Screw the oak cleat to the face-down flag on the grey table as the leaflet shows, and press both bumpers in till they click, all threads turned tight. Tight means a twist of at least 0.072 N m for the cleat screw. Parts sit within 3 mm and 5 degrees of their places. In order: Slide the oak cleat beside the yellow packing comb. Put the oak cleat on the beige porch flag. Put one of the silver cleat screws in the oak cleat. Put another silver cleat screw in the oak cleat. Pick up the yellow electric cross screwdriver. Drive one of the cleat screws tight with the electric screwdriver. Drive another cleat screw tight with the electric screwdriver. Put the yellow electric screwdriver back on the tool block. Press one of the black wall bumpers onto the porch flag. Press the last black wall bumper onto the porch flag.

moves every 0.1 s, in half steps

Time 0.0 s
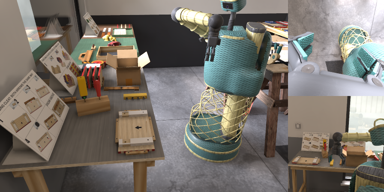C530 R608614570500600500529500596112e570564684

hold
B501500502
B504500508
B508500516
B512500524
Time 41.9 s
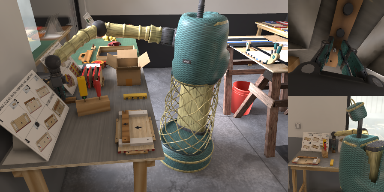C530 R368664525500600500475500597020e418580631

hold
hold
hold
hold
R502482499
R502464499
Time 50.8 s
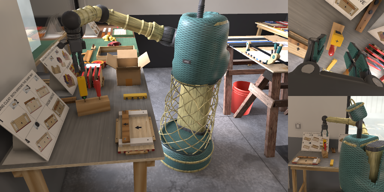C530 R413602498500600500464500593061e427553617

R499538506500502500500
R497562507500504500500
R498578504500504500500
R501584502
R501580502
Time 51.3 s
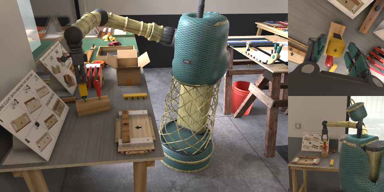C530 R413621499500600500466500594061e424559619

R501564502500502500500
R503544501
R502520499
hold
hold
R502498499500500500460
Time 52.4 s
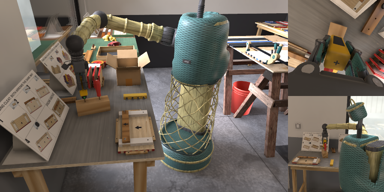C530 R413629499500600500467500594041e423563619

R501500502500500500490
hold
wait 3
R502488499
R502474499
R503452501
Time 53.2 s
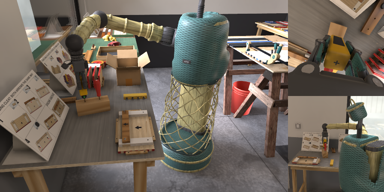C530 R412629500500600500467500594041e423562619

R503436501
R503422501498500501500
R506416498499500503500
R528416488
R554422480
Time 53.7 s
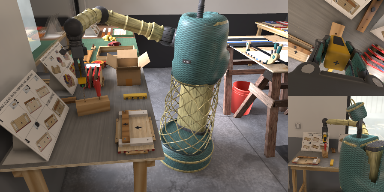C530 R413610499499600500467500594041e426554618

R583444470
R606474464e515482465
R614506465
R613528471
R613536474
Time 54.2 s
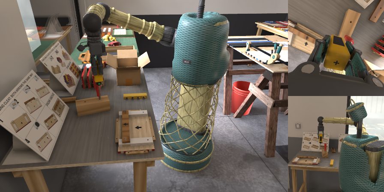C530 R442604490498600500467500594041e430549609

R612538476
R603538478
R589534481
R566526486
R542516491
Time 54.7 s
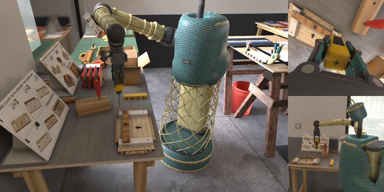C530 R465613485498600500467499594041e434548599

R521506495
hold
hold
hold
hold
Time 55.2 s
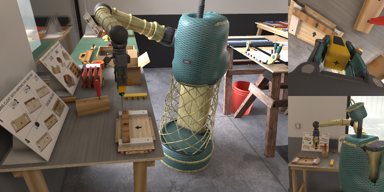C530 R469615484499600500467500594041e434548598

R508504502502500499500
R514510503504500499500
R511512502
R506512501
R503512501
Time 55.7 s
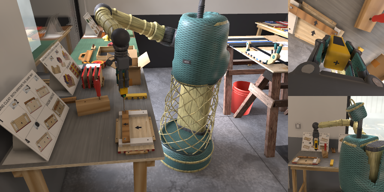C530 R471618484499600502467498594041e434549596

R500510500
R502510499
R500512500
R500514500
R500518500
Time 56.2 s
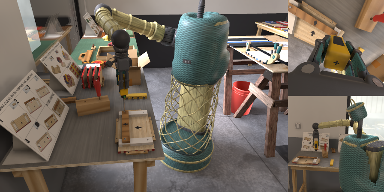C530 R471619484499600501467498594041e434549596

R499520498
hold
hold
hold
hold
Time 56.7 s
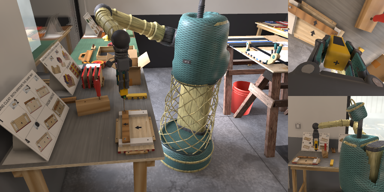C530 R471619484499600502467498594041e434549596

R500518500
hold
hold
hold
hold
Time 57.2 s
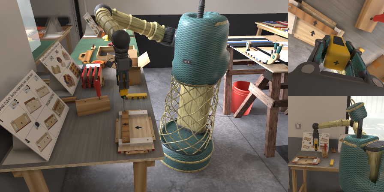C530 R471620484499600501467498594041e434549596

hold
hold
hold
hold
hold
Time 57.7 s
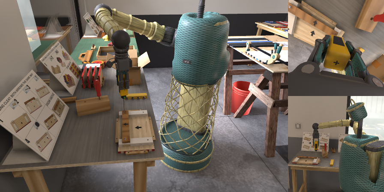C530 R471620484499600501467498594041e434549596

hold
hold
hold
hold
hold
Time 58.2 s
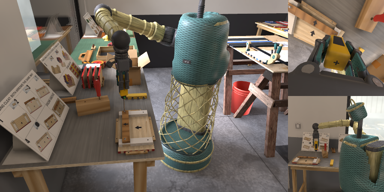C530 R471620484499600501467498594041e434550596

hold
hold
hold
hold
hold
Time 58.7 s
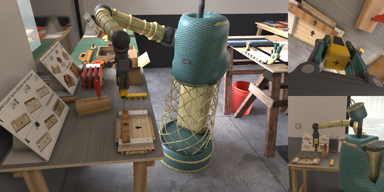C530 R471620484499600501466498594041e434550596

hold
hold
hold
hold
hold
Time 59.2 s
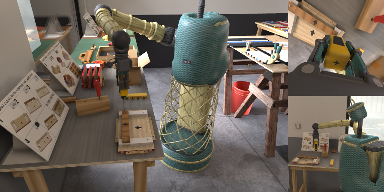C530 R471620484499600502465498593041e434550596

hold
hold
R500506500500492500500
R500502500500482500500
R500494500500484500500
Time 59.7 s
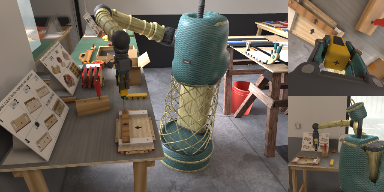C530 R471620484499600501457498590041e434550596

R500486500
R501472497
R502466492
R504474463500502500500
R507484432500504500500
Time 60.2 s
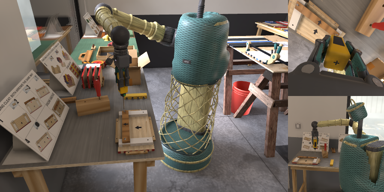C530 R471614481499600501457498590041e436548594

R508494405500506500500
R509500392498506501500
R509500389498506501500
R509500389498506501500
R509500389498506501500
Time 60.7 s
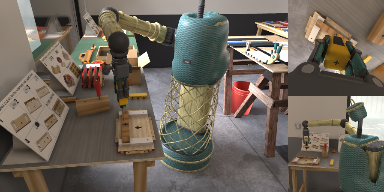C530 R473614450500600502462498593041e449550569

R509500389498506501500
R508500402497506502500
R507500418497504502500
R505498441
R503496462498502501500
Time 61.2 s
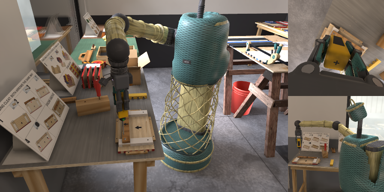C530 R475615428499600502465498594041e465556547

R500498483
R499496496
hold
hold
hold
hold
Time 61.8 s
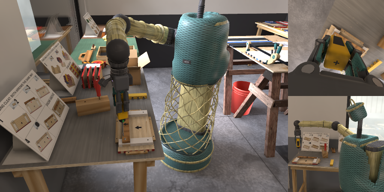C530 R475615426499600501466498594041e467557545

R508504504
R513510505
R511512505
R506512501
R503512501
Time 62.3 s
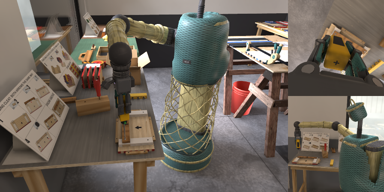C530 R477618427499600501466498594041e466558546

R500512500
R500510500
R503512501
R502518499
R500520500
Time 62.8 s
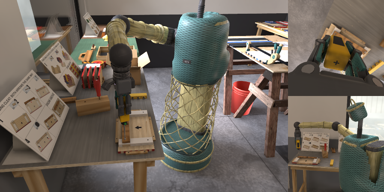C530 R477619427499600501466498594041e466558545

R500522500
hold
hold
hold
hold
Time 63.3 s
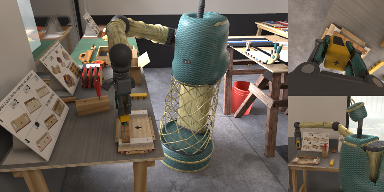C530 R477619427499600501466499594041e466558546

hold
hold
hold
hold
hold
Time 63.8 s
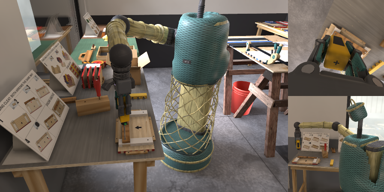C530 R477619427499600501466499594041e466559546

hold
hold
hold
hold
hold
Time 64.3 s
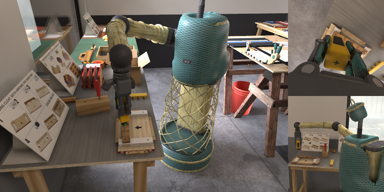C530 R477620427499600501466499594041e466559546

hold
hold
hold
hold
hold
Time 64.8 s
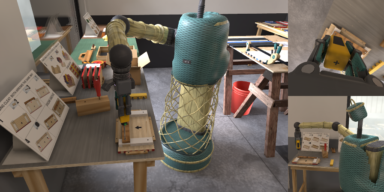C530 R477620427499600501466499594041e466559546

hold
hold
hold
hold
hold
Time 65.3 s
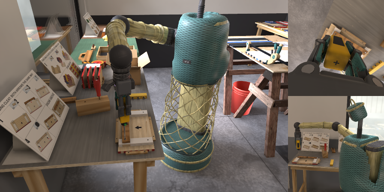C530 R477620427499600501466499594041e466559546

hold
hold
hold
hold
hold
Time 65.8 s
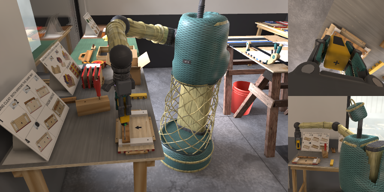C530 R477620427499600501465498594041e466559546

hold
hold
hold
hold
hold
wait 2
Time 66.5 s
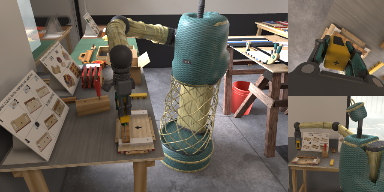C530 R477620427499600501464499593041e466559546

hold
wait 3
R499508498500492500500
R499502498500482500500
R500494500500486500500
R500486500500494500500
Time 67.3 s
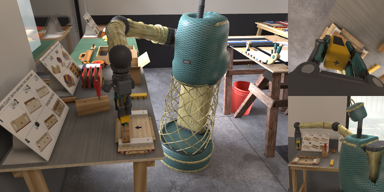C530 R476620427499600501457498590041e466559546

R499470503
R493460512
R467466537500502500500
R439478566500504500500
R418486585
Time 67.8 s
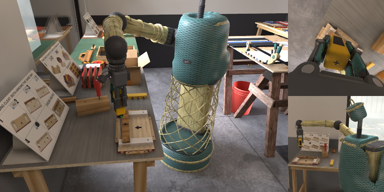C530 R470613434498600501458498591041e459555554

R413486593500504500500
R416486594
R416486594502504499500
R413486593502506499500
R412486594
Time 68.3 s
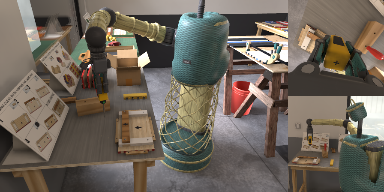C530 R449610457499600501460499592041e441552579

R415488595502504499500
R415486595502504499500
R413488593501504502500
R415492592501504502500
R422496587500504500500
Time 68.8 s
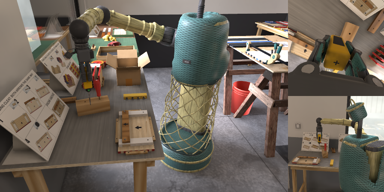C530 R423608485499600501464499593041e430553604

R431500576502504499500
R449504557
R469504536501502502500
R489500515
R498496504
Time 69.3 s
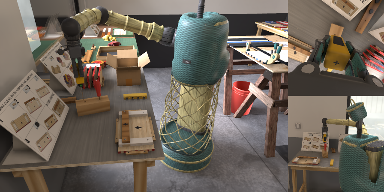C530 R411609499499600501466499594041e426555617

hold
hold
R508506502
R514516503
R511522502
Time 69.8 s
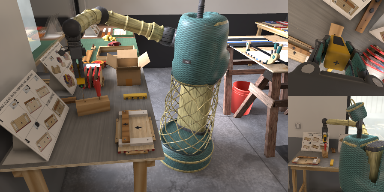C530 R412611499499600501466498594041e426556618

R506524501
R503530501
R502538499
R502548499
R499572498
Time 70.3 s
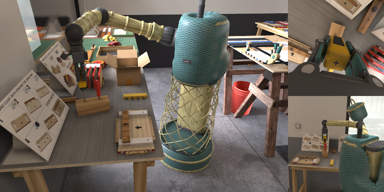C530 R414617499498600501466498594041e425558617

R494578499
R498538501
R504508502
hold
hold
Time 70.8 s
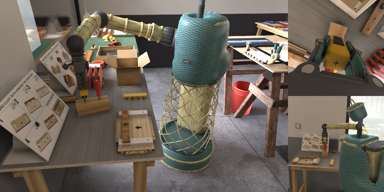C530 R413629499498600501466498594041e424562618

hold
hold
hold
R502498499500500500518
hold
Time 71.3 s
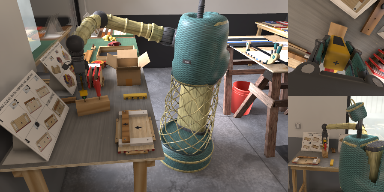C530 R413629499499600501466498594042e424562617

hold
hold
R503494501
R503484501
R502466499
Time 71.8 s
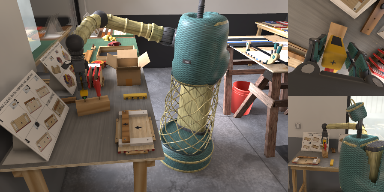C530 R413628499499600501466499594060e424562618

R502450499
R503436501499500498500
R503428501
R489428512
R468440534
